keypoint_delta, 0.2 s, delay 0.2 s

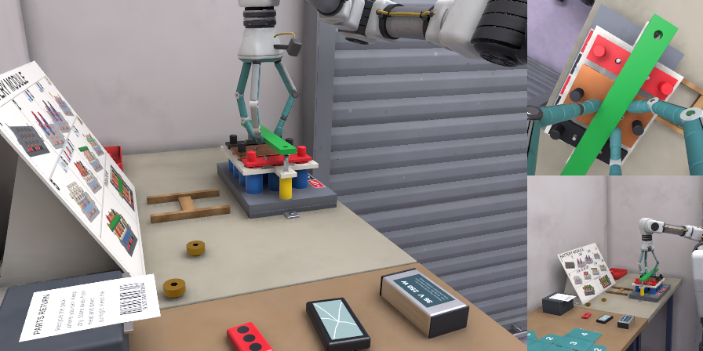R -3 202 863, 2 100 3, -96 3 -29, 35, tips 0 -27 200, 19 12 199, -19 12 199. Base. Camera 320, 0 31 95, 100 1 0

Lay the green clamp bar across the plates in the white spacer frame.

R500509499485501496515500506t500510497i498494499m501494499
